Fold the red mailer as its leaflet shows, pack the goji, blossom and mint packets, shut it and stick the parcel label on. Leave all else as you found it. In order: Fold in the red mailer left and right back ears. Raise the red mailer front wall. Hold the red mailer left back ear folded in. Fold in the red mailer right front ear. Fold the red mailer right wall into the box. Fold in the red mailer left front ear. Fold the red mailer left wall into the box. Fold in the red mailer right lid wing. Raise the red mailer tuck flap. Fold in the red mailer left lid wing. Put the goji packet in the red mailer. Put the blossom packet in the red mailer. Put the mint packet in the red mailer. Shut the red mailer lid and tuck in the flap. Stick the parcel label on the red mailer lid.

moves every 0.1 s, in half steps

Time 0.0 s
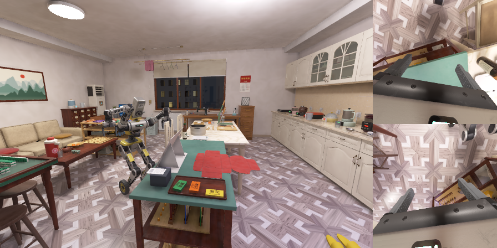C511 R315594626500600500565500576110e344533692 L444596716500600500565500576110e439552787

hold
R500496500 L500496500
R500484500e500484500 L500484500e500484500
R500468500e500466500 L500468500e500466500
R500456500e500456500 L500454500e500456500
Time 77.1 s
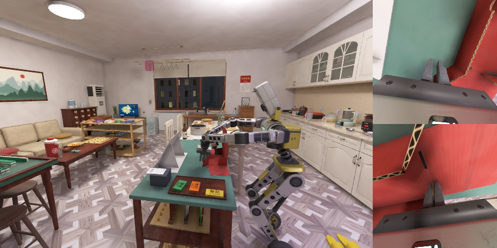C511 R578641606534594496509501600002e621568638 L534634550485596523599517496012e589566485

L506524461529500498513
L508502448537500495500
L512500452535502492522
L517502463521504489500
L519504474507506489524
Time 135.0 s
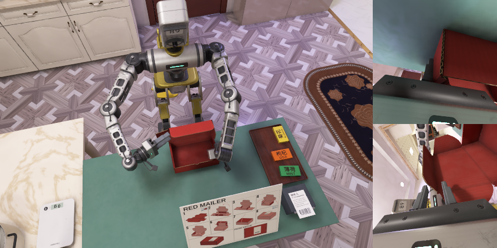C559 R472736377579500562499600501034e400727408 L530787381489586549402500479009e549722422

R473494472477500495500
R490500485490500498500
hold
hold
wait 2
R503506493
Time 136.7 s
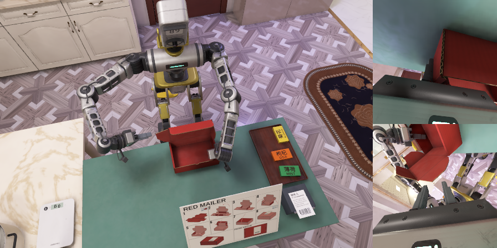C559 R448741382580541544447583518034e374713423 L530787381489586549402500479009e548722422

R488528528585530550500
R494526527587530549500e504488497
R498526527586530547500
R516528528579526542500
R547534529564522535500
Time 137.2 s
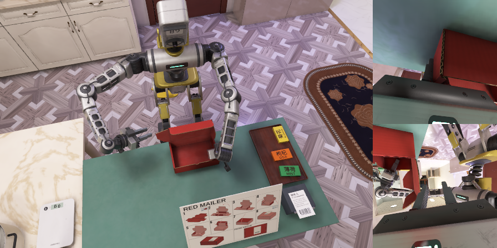C559 R446748390575538554437514577034e374711423 L530787381489586549402500479009e548722422

R562532519542514524505
R538518496520506511500
R511506476507502503513
R501502469
R506502471498504500518
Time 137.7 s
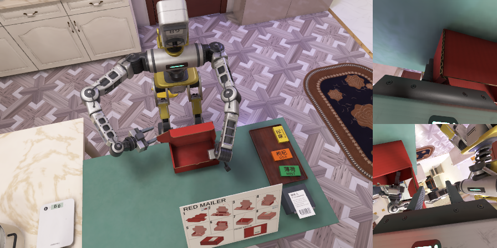C559 R454753391574534557444484582052e379712418 L530787381490586549402500479009e548722422

R514502472496510499500
R526502472493518497500
R544504471491522497500 L500530502502500500500
R561504474490526498500e498490502
R575506486490528498500
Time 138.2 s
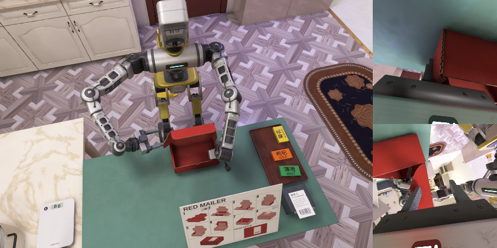C559 R461753385582536544456490589070e379712419 L530787381488586549402499478009e549722422

R579506502490528498500
R574506519490528498500
R564506523490524500460
R552508510494514499500
R538508500500504500460
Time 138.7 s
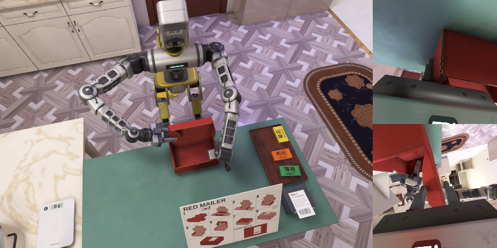C559 R480754388591538519480500598030e377711420 L530787381489586549402500478009e549722422

R518506501502500500490
R505504503500500500490
R500504502
hold
hold
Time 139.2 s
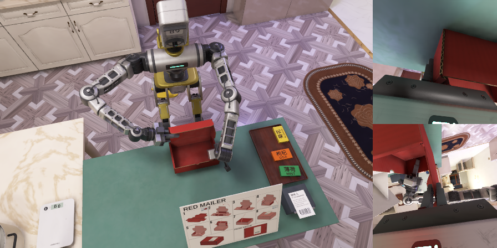C559 R482754390591538519480500598009e378711420 L530787381489586549402500479009e549722422

R503504491500500500540
R501502478500500500540
R487494466502500500540
R450480465502498502514
R433474470
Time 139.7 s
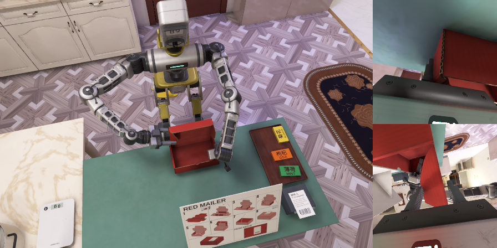C559 R475751384591538519479500598059e377710420 L530787381489586549402500479009e549722422

R457486482500500500500
hold
hold
R503502495
hold
hold
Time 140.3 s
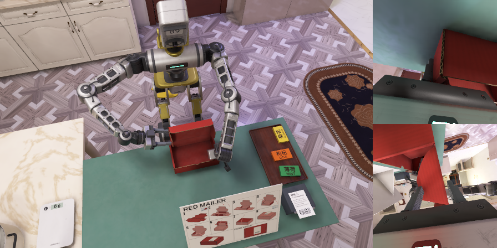C559 R472750383591538519479500598059e375710422 L530787381489586549402500479009e549722422

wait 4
R502502498
hold
hold
R463498485 L500520500
R428490477498500500503 L506510501
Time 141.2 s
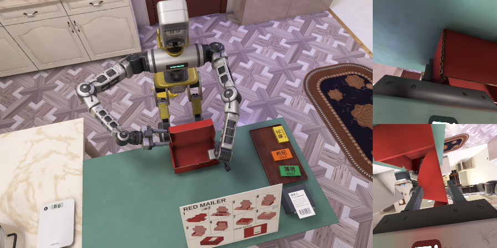C559 R469749382591538519479500598059e373710423 L530787381489586549402500479009e549722422

R414486479488492500500 L534508509502498502500e532490509
R422486490476482500500 L568508522502494500500e564478519
R440486503462476500500 L586508531502490500500
R455488513453470499504 L588508533502490500500
R466492517451468499500 L588508533502492500500
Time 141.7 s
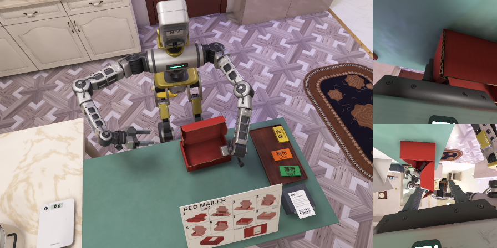C559 R449745381587544524461530587066e367710430 L548787387486586548404499473009e564717427

R472496518451468499500e490490514 L588508533502492500500
R479494521449468500500 L588508533502492500500
R481494521449468500504 L588508533502492500500
R483496519451468499500 L588508533502492500500
R483496519451468499500 L581508530502492498517
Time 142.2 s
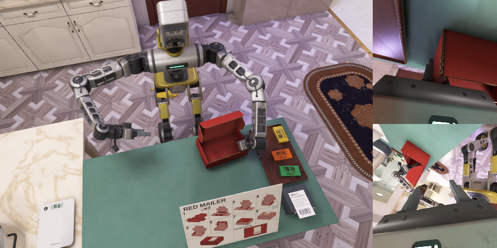C559 R444743387579555526440563550070e364708435 L570787394482586547406499466010e578715435

R483496519451468499500 L554508520
R483494519451470499505 L521500507498498498508
R484494517453472499500 L511468490480500491500
R484494517458472500500 L511430478459500484508
R485494519456472501500 L516402473449502486500e561432580
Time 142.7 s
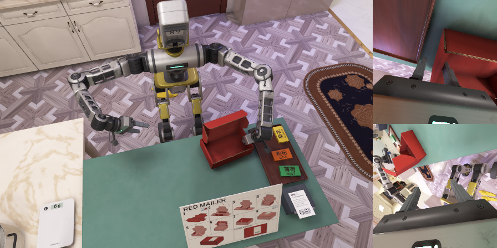C559 R440742391574564521434575505075e360709441 L576781393488594533406500465040e587707444

R483496519453470499504 L523394476450508489509e553446579
R485494519451468499500 L530392481457514496500
R483494519451468499500 L533390489466518505509
R488494512464478500500 L536390495473522508500
R495498505484490498500 L534390497473524508508
